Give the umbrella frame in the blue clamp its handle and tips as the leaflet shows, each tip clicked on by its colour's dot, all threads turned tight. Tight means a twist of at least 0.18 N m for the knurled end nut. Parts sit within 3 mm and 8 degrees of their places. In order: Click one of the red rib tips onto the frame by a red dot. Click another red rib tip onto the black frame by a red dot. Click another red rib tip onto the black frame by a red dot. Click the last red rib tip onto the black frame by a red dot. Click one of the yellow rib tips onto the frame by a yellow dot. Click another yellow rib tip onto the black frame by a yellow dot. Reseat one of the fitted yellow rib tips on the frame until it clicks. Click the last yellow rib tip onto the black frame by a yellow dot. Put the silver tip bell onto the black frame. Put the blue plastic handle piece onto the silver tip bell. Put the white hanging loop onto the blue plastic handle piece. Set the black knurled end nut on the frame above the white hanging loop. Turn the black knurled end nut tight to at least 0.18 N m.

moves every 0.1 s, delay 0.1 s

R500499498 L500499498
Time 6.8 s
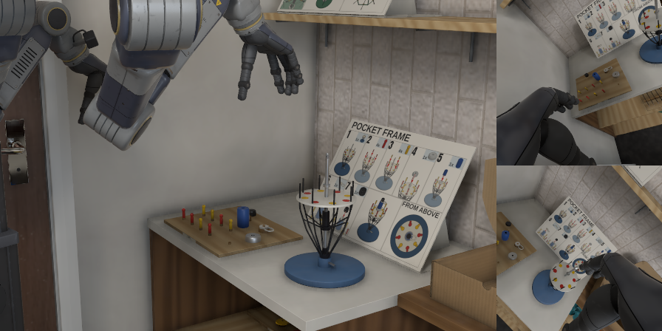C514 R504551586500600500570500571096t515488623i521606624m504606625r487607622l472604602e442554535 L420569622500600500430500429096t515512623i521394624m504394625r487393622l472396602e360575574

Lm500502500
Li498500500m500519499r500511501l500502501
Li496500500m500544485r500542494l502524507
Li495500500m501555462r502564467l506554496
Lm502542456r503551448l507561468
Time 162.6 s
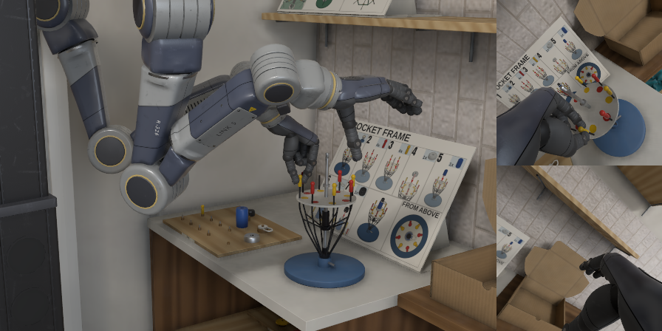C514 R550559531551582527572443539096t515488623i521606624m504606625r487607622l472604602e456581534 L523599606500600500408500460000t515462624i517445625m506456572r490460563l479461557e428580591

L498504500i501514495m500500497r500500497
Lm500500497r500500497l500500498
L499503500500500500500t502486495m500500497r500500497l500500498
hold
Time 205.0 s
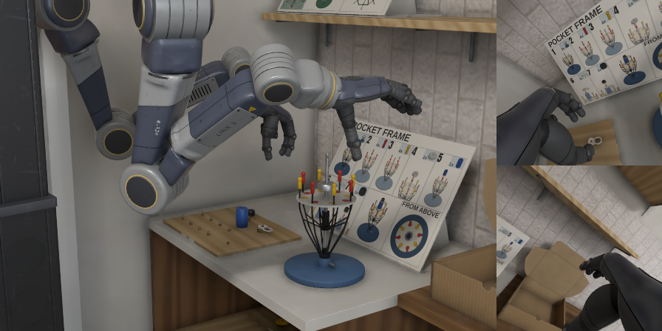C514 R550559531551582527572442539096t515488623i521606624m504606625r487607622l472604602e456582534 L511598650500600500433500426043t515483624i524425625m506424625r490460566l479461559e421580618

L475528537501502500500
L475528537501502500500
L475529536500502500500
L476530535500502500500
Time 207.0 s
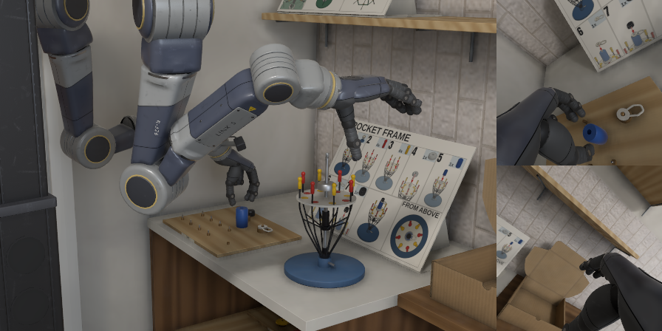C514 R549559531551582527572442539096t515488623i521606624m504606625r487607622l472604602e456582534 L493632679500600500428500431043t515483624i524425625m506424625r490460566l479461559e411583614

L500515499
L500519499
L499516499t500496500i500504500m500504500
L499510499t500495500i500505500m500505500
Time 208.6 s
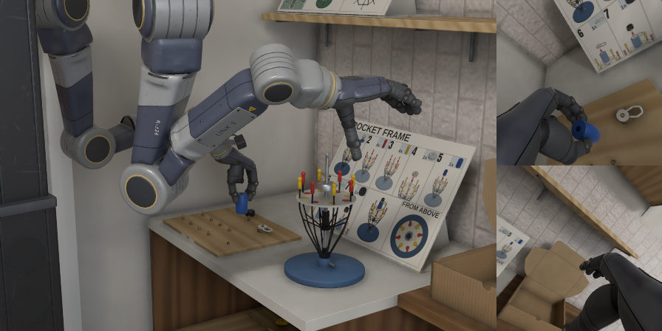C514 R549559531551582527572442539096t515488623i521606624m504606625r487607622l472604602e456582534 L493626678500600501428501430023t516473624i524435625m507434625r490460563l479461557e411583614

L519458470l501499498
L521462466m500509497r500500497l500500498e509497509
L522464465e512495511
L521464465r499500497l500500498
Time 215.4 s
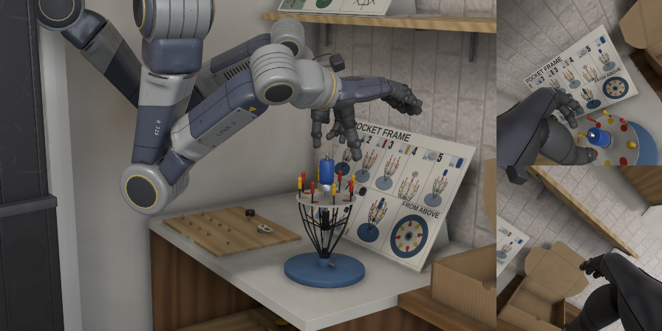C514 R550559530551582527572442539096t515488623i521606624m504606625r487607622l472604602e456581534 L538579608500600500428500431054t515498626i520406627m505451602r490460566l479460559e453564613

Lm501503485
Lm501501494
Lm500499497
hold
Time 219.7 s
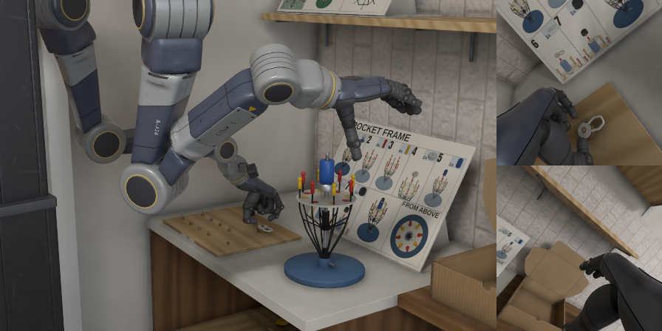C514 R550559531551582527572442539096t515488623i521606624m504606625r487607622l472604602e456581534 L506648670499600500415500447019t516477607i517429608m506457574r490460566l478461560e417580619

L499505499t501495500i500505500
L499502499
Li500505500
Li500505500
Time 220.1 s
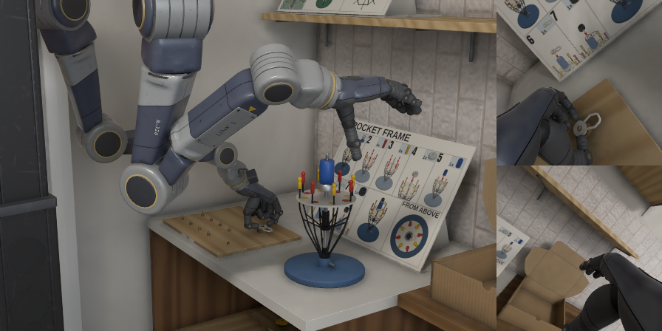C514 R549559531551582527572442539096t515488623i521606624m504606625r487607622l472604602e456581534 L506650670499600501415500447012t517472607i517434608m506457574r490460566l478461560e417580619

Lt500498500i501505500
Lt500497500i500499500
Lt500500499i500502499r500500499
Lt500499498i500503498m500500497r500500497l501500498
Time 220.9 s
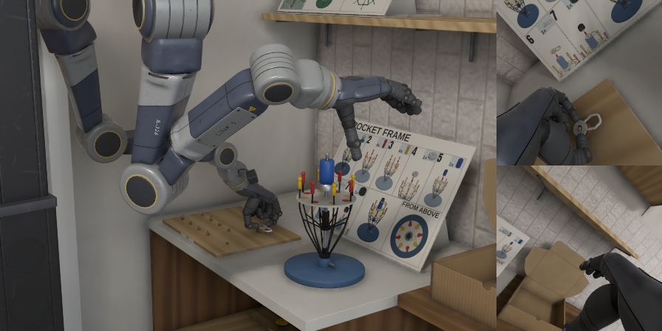C514 R549559531551582527572442539096t515488623i521606624m504606625r487607622l472604602e456581534 L506650670499600501415500447009t518471606i518437607m506457570r490460562l479461556e417580619

Lm500500497l500499498
L500499499r500499498
L500494499
L500487499m500499499r500499499l500499499
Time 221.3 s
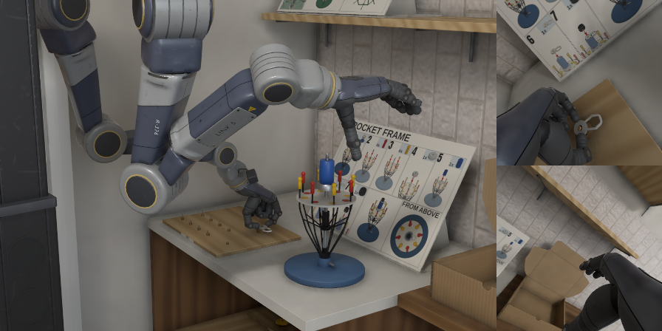C514 R549559531551582527572442539096t515488623i521606624m504606625r487607622l472604602e456581534 L506649670499600500415500447008t517471607i518438607m506457567r490460560l479460555e417580619

L500475500t500497499i500503500r500499499
L501465498
L504456490i500504499
L509452481499499500500
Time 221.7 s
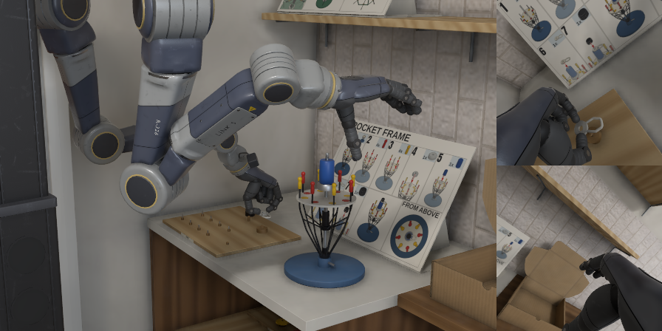C514 R549559531551582527572442539096t515488623i521606624m504606625r487607622l472604602e456581534 L507635668500600501415500447008t517470607i518438608m506456567r490459559l479459554e415581618

L513453474e503499502
L516456469500499500500
L517458467
L517458467
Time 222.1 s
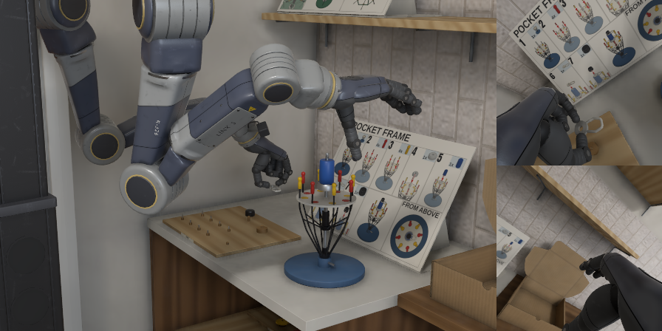C514 R550559531551582527572442539096t515488623i521606624m504606625r487607622l472604602e456582534 L513616655500600500416500446008t517470607i518438608m506456567r490459559l479459554e418581618

L516458468
L516458467500499500500
L517458467
L517458467
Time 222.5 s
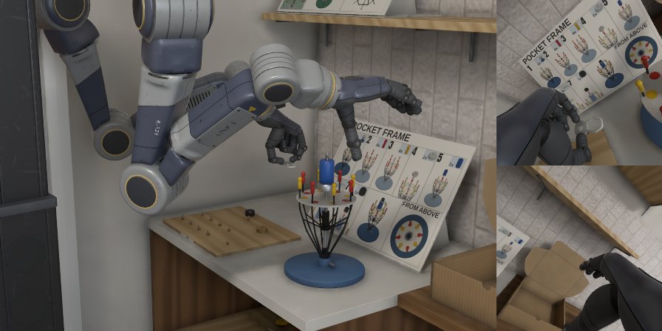C514 R550559531551582527572442539096t515488623i521606624m504606625r487607622l472604602e456581534 L522595640500600501417501445008t517470607i518438608m506456567r490459559l479459554e427577620

L517461465499499501500
L519465462
L522473458500499500500
L523482455
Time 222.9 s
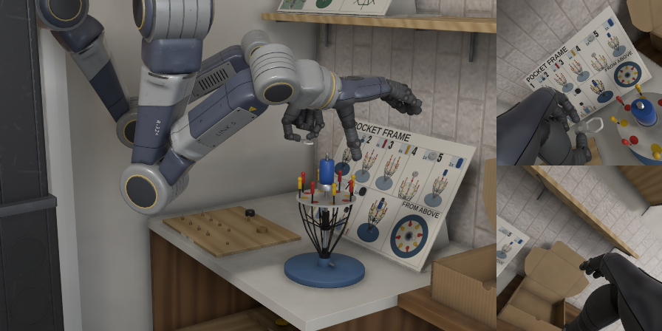C514 R550559531551582527572442539096t515488623i521606624m504606625r487607622l472604602e456581534 L531582622500600500418500443008t517470607i518438608m506456567r490459559l479459554e440571620

L523493454
L520502458
L512511475e509495493
L503515492500499500500e499501499
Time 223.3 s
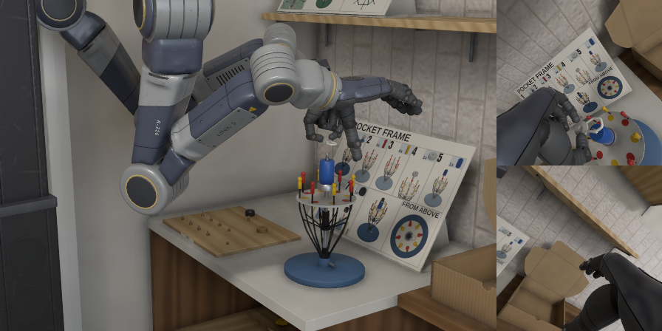C514 R550560530551582527572442539096t515488623i521606624m504606625r487607622l472604602e456581534 L538583608499600501418500443008t517470607i518438608m506456567r490459559l479459554e449566616

L499510500
L498504501
hold
hold
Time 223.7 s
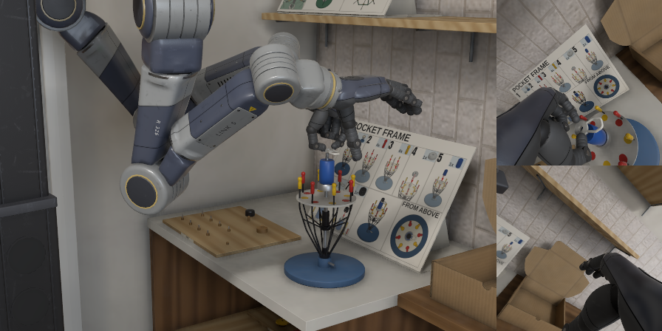C514 R550559531551582527572442539096t515488623i521606624m504606625r487607622l472604602e456581534 L538586608499600501418500443008t517470607i518438608m506456567r490459559l479459554e448567615

hold
hold
L498499501
hold
hold
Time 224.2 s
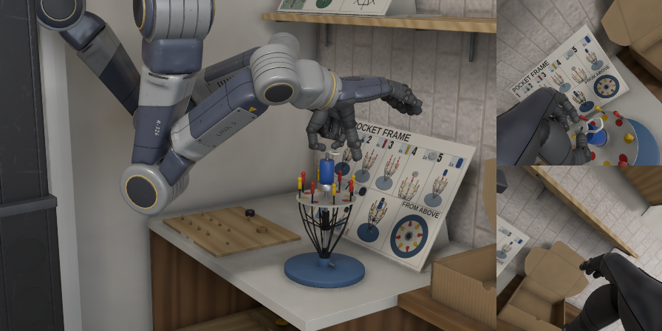C514 R550559530551582527572442539096t515488623i521606624m504606625r487607622l472604602e456581534 L538586608499600501418500443008t517470607i518438608m506456567r490459559l479459554e448567616

Lt501497498
hold
hold
L498500500
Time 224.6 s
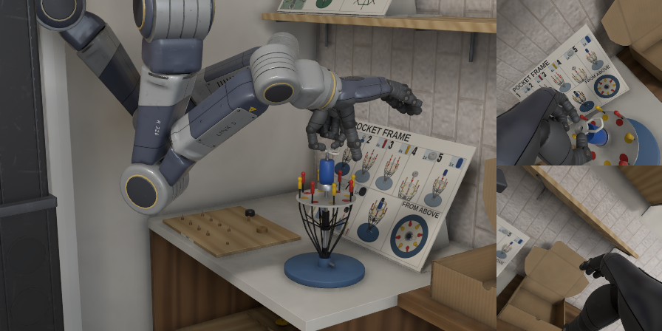C514 R550559530551582527572442539096t515488623i521606624m504606625r487607622l472604602e456581534 L538586608499600501418500443008t518470607i518438608m506456567r490459559l479459554e448567616

L498502501
L498503501
L498503501
L499502500
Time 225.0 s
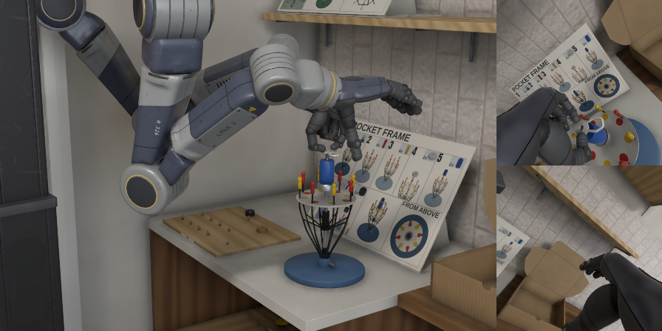C514 R550559530551582527572442539096t515488623i521606624m504606625r487607622l472604602e456581534 L538587609499600501418500443008t518470607i518438608m506456567r490459559l479459554e447568616

L499501500
hold
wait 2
L498501500
L498501500500499500500
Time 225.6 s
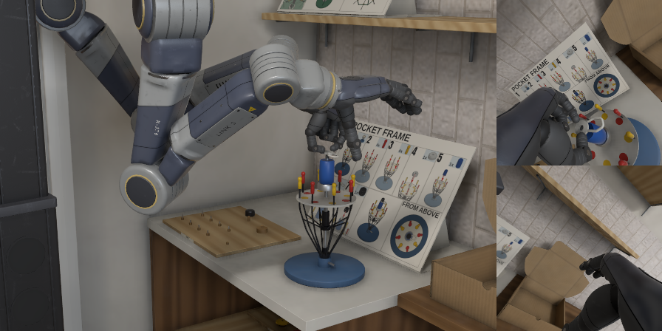C514 R550559530551582527572442539096t515488623i521606624m504606625r487607622l472604602e456581534 L537587609499600501418500443008t518470607i518437608m506456567r490459559l479459554e447568616

L499502500500498500500
L499501499500497499500
L498501499500497499500
L498501499500497500500
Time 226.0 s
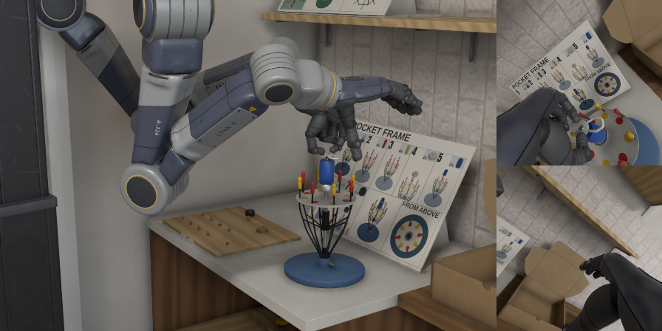C514 R550559530551582527572442539096t515488623i521606624m504606625r487607622l472604602e456582534 L537588609500600501420500440008t518470607i518437608m506456567r490459559l479459554e447568615

L499502500500496500500
L499501500500494500500
L499501500500493500500
L499501500500493500500
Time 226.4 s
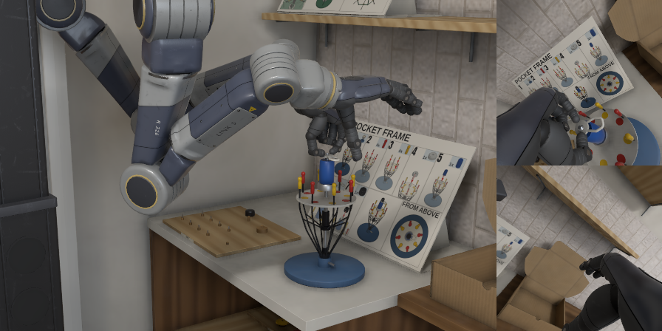C514 R550559530551582527572442539096t515488623i521606624m504606625r487607622l472604602e456581534 L537589609500600500425500434008t518470607i518437608m506456567r490459559l479459554e448568614

L498501500500493500500
L498502499500493500500
L499502499500493500500
L499501500500494500500
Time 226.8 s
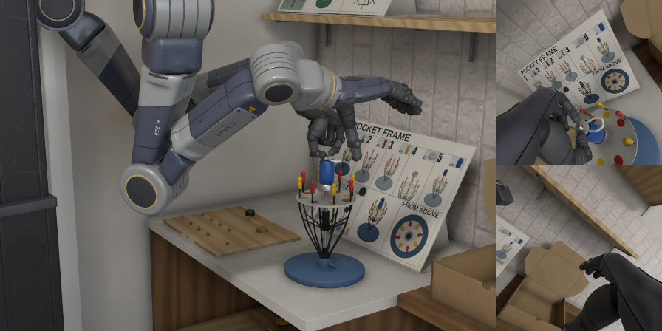C514 R550559530551582527572442539096t515488623i521606624m504606625r487607622l472604602e456581534 L537590609500600500432500427008t518470607i518437608m506456567r490459559l479459554e449567612

L499501500500495500500t500498499i501503499
L499500500500497500500t500499500i500501500
Lt500501500i500499500
Lt500503500i499498500
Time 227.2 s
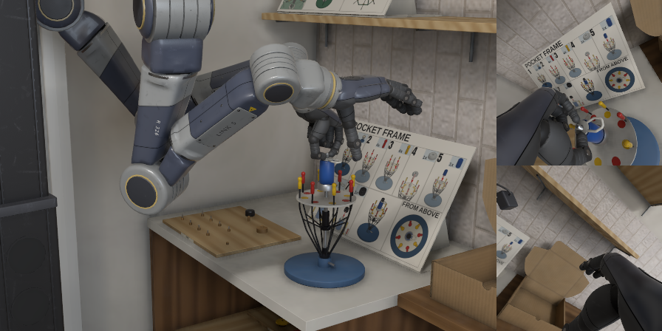C514 R550559530551582527572442539096t515488623i521606624m504606625r487607622l472604602e456581534 L537591609500600500437500423008t518470607i518437608m506456567r490459559l479459554e450567612

Lt500504501i500496500
L498499500t499505500i499493500m500501503r500500502l500500502
Li499494499m500501505l500500503
Lm500500506
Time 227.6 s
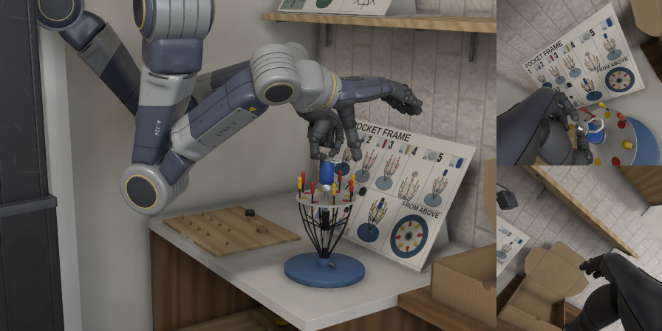C514 R550559530551582527572442539096t515488623i521606624m504606625r487607622l472604602e456581534 L537590609499600500437500423015t517475607i517432608m506456568r490459560l478459555e450567612

L499497500r500500502
L499488500m500500503l500500502
L499478500r500500502
L499474500r500500502
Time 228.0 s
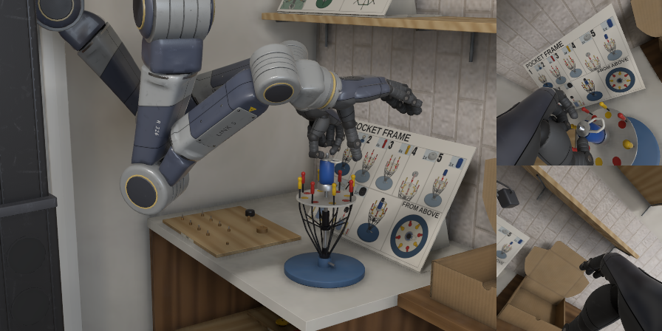C514 R550559530551582527572442539096t515488623i521606624m504606625r487607622l472604602e456581534 L537587609500600500437500423018t517476607i517429608m506456574r490459562l478459557e452565612

L498476499l500501501
L498484499r500500502
hold
Ll501501501
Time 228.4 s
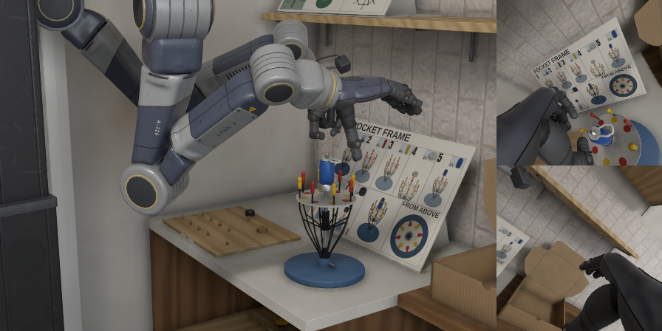C514 R550559530551582527572442539096t515488623i521606624m504606625r487607622l472604602e456581534 L537579608500600500437500423018t517476607i517429608m506457574r490459565l478460559e454563612

Lr500501501
hold
Lt500502504i500497506m500500504
Lt501511513i501486515m499498521
Lt502524517i504473517m499477542
Lt498531512i504474510m500445545
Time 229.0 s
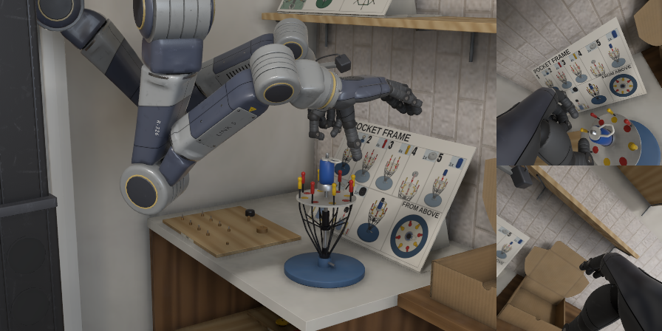C514 R550559530551582527572442539096t515488623i521606624m504606625r487607622l472604602e456581534 L537579608499600500437500423029t518482616i517420619m506457588r490460566l479461560e454563612

Lt498525504i506481502m501446529
Lt497512499m501463509
Lt499505499i503496499m501482500
hold
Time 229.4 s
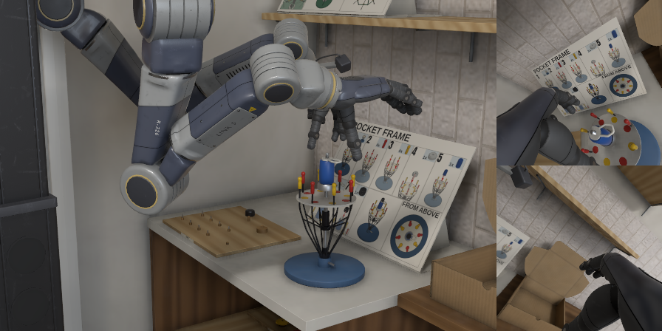C514 R550559530551582527572442539096t515488623i521606624m504606625r487607622l472604602e456581534 L537579608499600500437500423096t516511623i523395625m506400626r490460566l479461560e454563612

hold
L496494507t500494501i500507501m500504499
L492489516t500486501i500516501m500512499
L486492531t500484501m500511500
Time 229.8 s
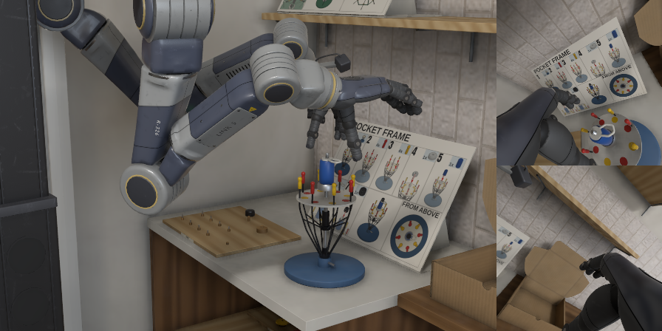C514 R550560530551582527572442539096t515488623i521606624m504606625r487607622l472604602e456581534 L536578610499600500437500423096t515509624i524399625m506397625r490460566l479461560e453563614

L480498543t500487500i500512500m500513500
L478506549t500488500i500512500m500513500
L478513549t500486500i500512500m500512500e473513518
L478520546t500487500i500512500m500512500
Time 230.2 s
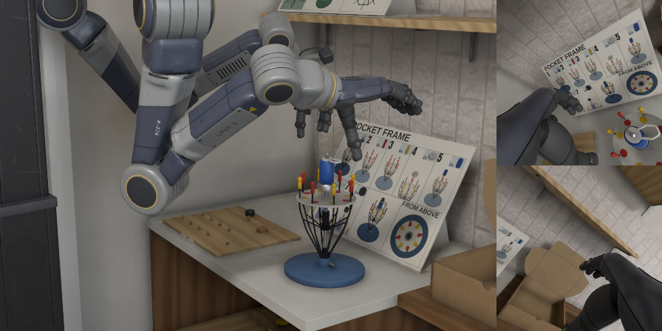C514 R550559531551582527572442539096t515488623i521606624m504606625r487607622l472604602e456581534 L529578629499600500437500423060t515491624i524417625m506414625r490460566l479461560e444568621

L479525544t500491500i500505500m500511500
L480528543t500498500i500505500m500505500
L481529543t500498500m500505500
L481529542i500503500m500501500l500500499
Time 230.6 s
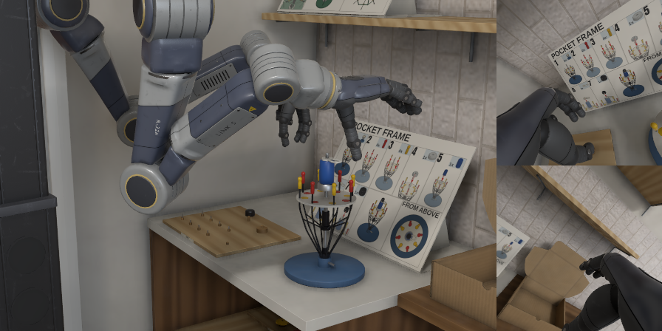C514 R550559531551582527572442539096t515488623i521606624m504606625r487607622l472604602e456581534 L520590648499600500437500423040t515481624i524426625m506425625r490460566l479461560e432574623

L481529542500501499500i500501500m500502500l500499500
L481530542t500497500i500502500m500502500l500500499
L481530542t500499500i500499500m500501500l500500501
L481529541i500499500
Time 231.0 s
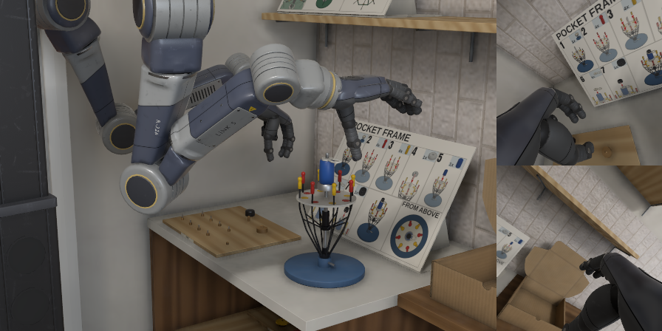C514 R549559531551582527572442539096t515488623i521606624m504606625r487607622l472604602e456581534 L512604669500600500436500423035t515478624i524428625m506428625r490460566l479461559e424577624

L481529542
L481529542
L481529542
L481530540
